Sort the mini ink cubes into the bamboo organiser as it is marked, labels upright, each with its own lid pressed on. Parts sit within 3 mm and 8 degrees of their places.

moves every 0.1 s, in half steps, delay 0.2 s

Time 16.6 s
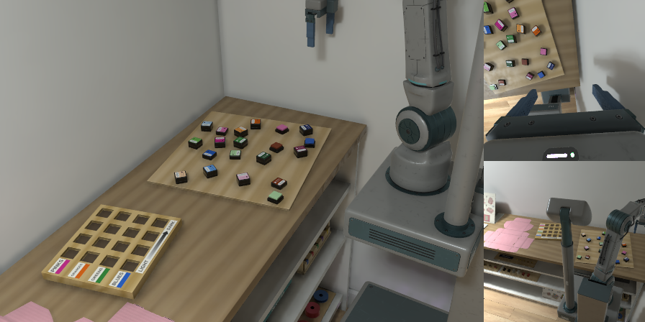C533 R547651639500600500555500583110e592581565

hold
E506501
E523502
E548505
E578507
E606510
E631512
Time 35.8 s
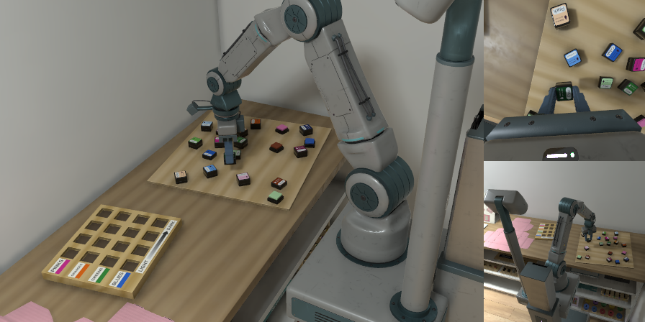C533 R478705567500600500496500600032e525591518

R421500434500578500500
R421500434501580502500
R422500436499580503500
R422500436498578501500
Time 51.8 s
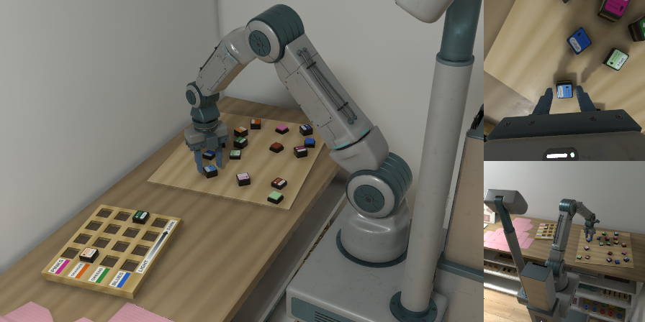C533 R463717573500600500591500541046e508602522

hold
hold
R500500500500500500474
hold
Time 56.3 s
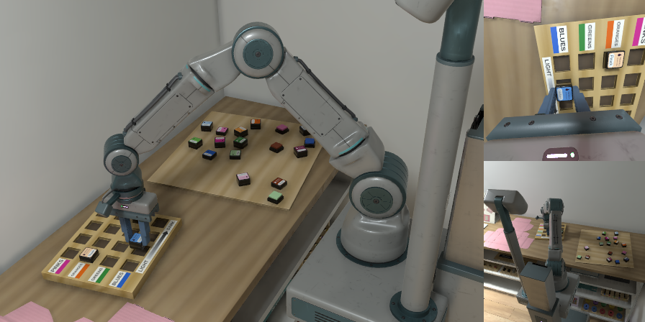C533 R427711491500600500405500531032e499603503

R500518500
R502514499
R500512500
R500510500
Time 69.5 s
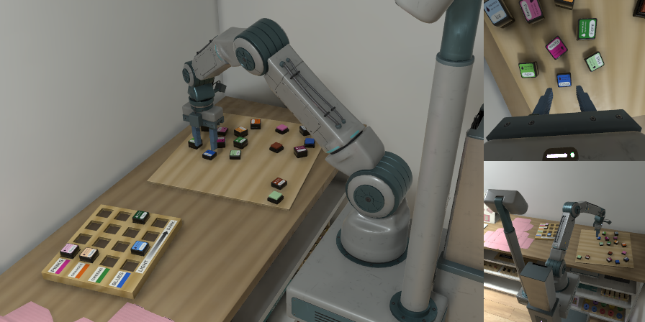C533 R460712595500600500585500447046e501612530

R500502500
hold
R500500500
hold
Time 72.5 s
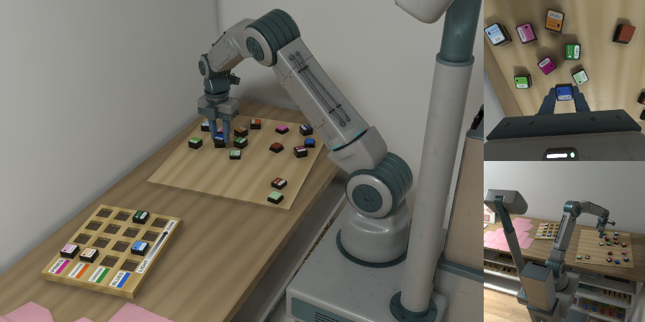C533 R470708598500600501587500451032e507607530

R625500518499482498500
R627500517500480500500
R625500518500480500500
R626502519499482498500
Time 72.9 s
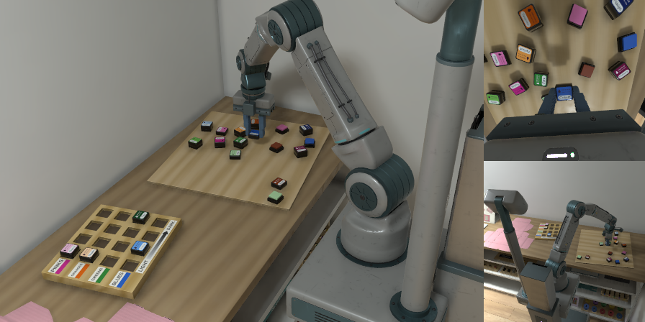C533 R499708602500600500593500464032e519600532

R624506518499482498500
R616510517500482500500
R592508512500486500500
R563506510499492498500
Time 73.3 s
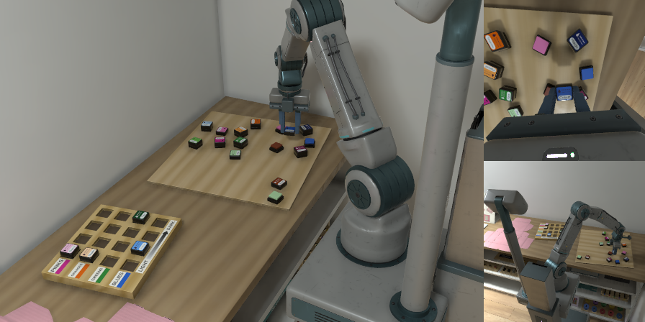C533 R525709606500600500598500478032e531597536

R531504506499496498500
R512504502500498500500
R502502499
hold
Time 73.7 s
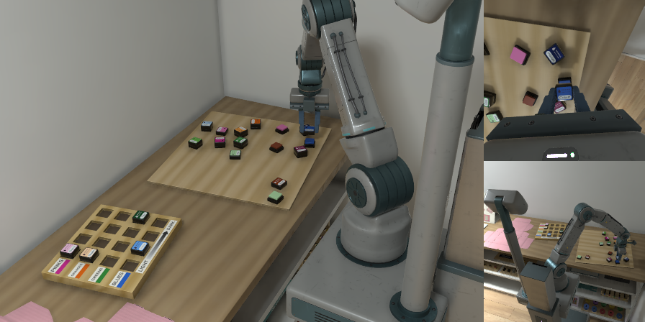C533 R536710608500600500599500483032e537597539

hold
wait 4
R500508500
R501518497
R501526497500498500500
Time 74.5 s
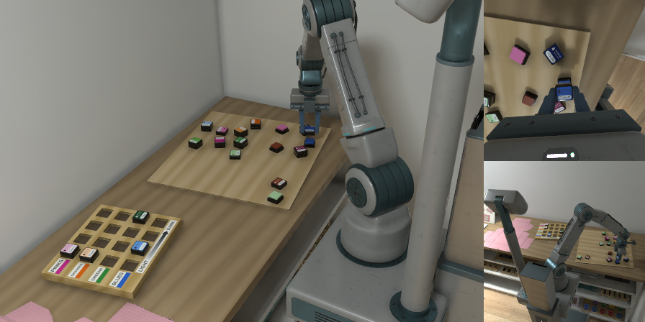C533 R536710608500600500599500484032e537597539

R501528497
R500524500
R500520500
R500514500
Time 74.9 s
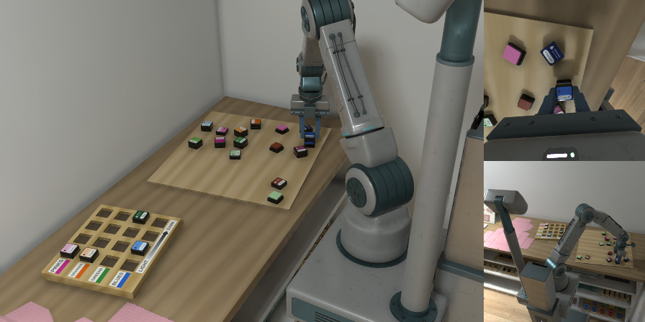C533 R536716607500600500599500484032e537599541

R500512500
R498508501
hold
hold
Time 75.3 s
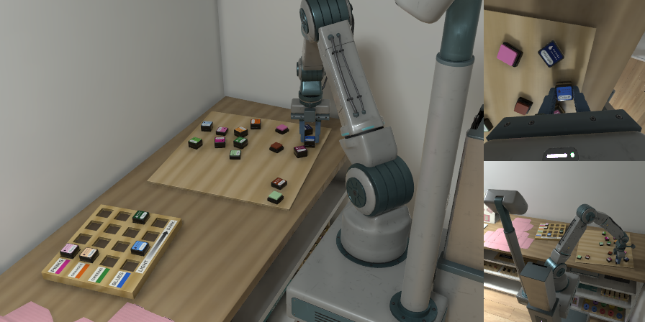C533 R536718607500600500599500484032e537600543

R500506500
R500512500
R500516500
R500520500
R500520500
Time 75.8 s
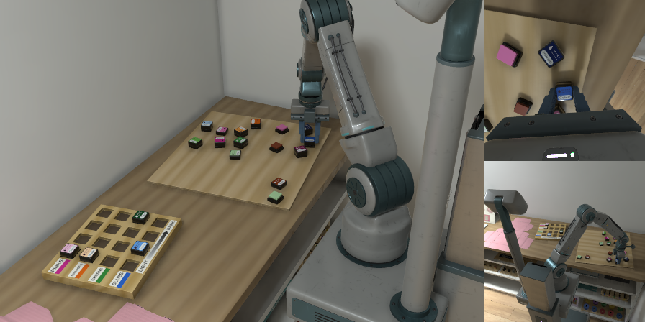C533 R536719608500600500599500484032e537600543

hold
R499510498
R499502498
R499488498
R499476498
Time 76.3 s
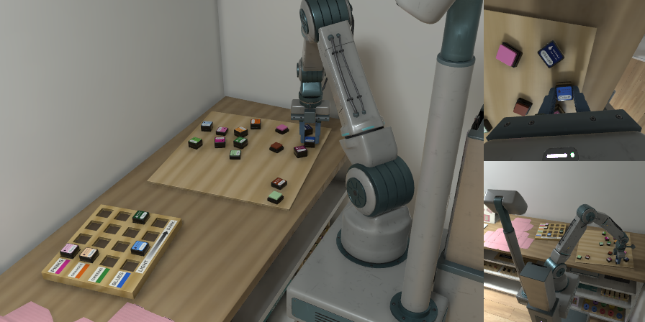C533 R536719608500600500599500484032e537600543

R500466500
R500466500
R500472500
R500482500
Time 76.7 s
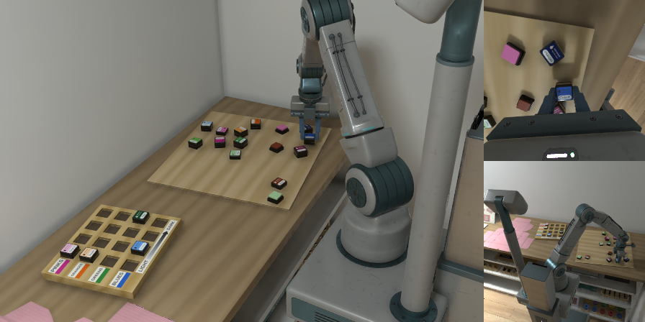C533 R536715607500600500599500484032e537599541

R500490500
hold
hold
hold
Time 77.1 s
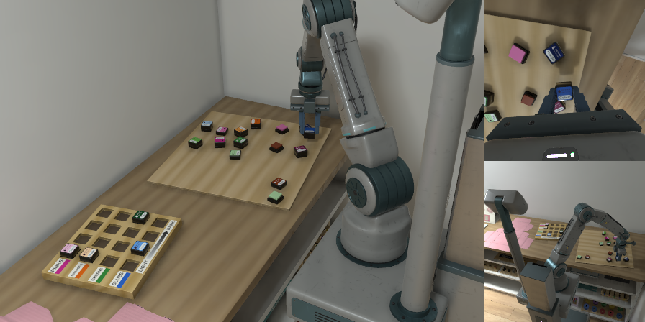C533 R536711607500600500599500485032e538597539

R496496495500498500500
R486490487500494500500
R465484465502486499500
R444482446500480500500
R425480428500472500500
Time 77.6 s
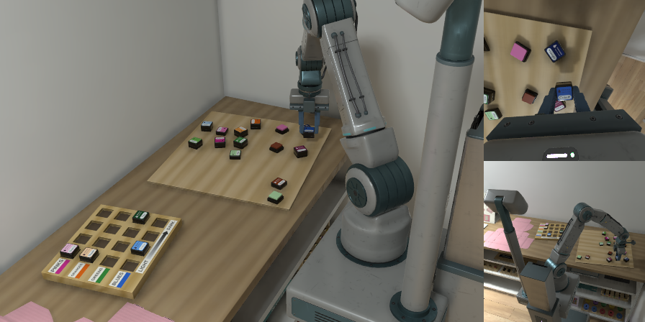C533 R535710606500600500599500486032e538596537

R414484417500468500500
R409490411500466500500
R408496409499466498500
R409500411497464499500
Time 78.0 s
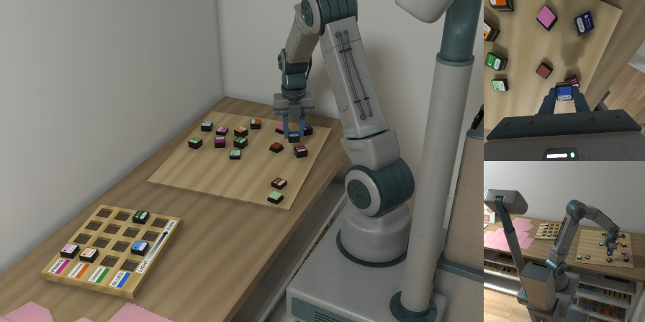C533 R523706595500600501600500502032e536591526

R410500413498464501500
R408500413498466501500
R407500412500466500500
R409500411500466500500
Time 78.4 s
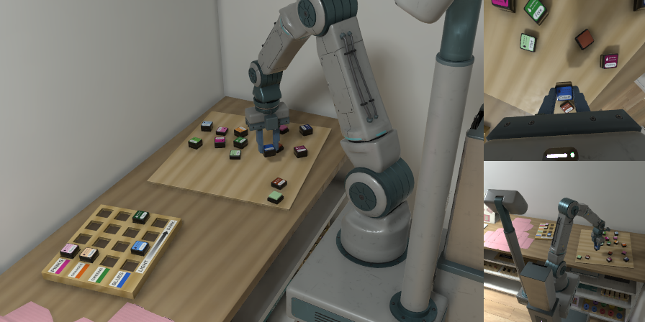C533 R504706576501600500596499527032e533587517

R409500411500466500500
R409500411498466501500
R409500411498466501500
R410500413498466501500
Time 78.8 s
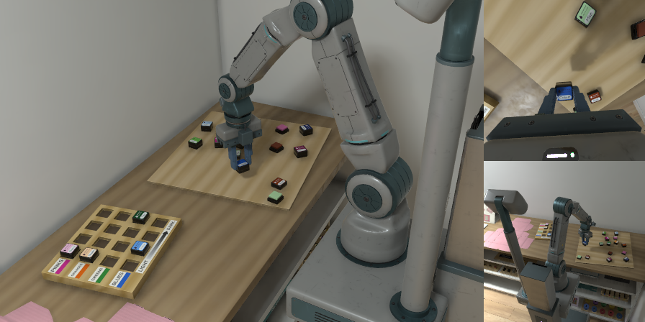C533 R483705556501600501585499552032e529587510

R410500413500466500500
R409502411500464500500
R409502411501464502500
R409504411499466503500
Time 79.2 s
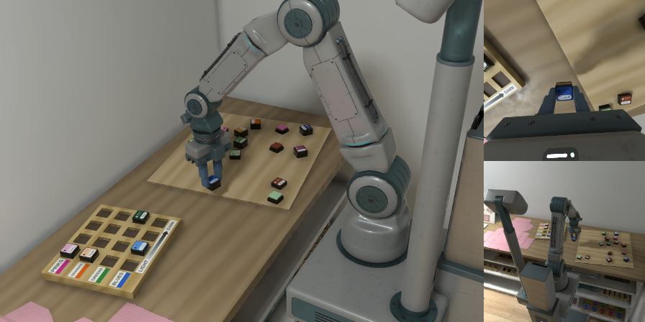C533 R465706537501600500570499571032e522589506

R408506413498466501500
R411512414500466500500
R417518418500468500500
R435518436500476500500
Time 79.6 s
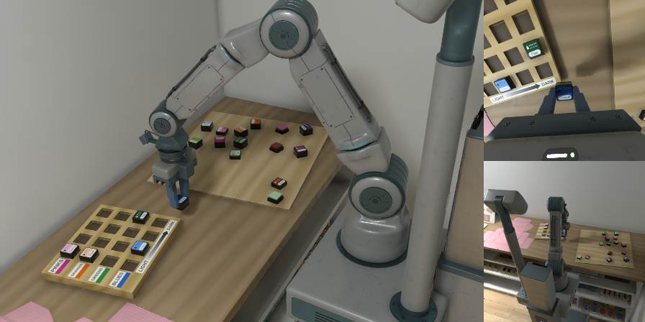C533 R446706519500600500550500587032e512593502

R455514456498484501500
R475508478499490503500
R492506491
R499502498
